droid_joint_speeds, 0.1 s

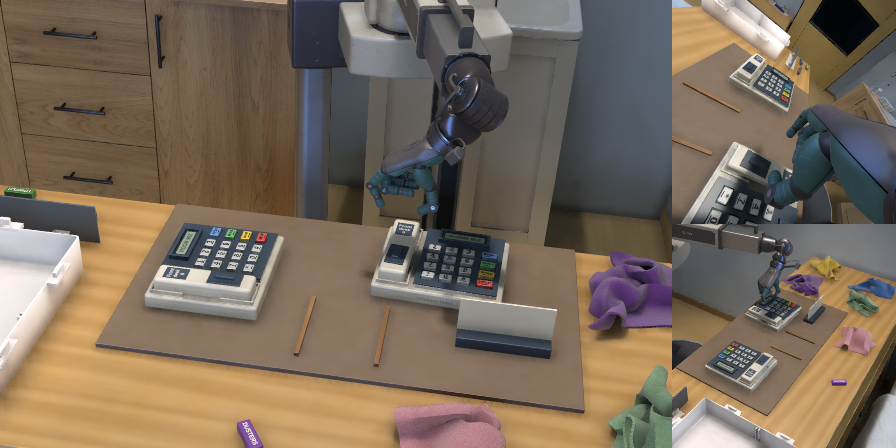R joints 1 88 147 -34 -101 114, 652 -113 151, 6 0 -100, -44 -90 -2, 32, tips 15 13 111, 15 84 112, 6 36 86, -9 31 79, -18 32 70. Torso joints 711. Base. Camera 2026 -414 1025, -83 12 -54, 12 99 3

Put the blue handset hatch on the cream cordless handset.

[-0.01, 0.20, -0.028, -0.02, -0.17, -0.10, 0.50, 0.004, -0.027, 0.018, 0.003, 0.025, 0.011, 0.000, 0.000, 0.000, 0.000, 0.000, 0.000, 0.000, 0.000, 0.000, 0.000, 0.000, 0.000, 0.00]
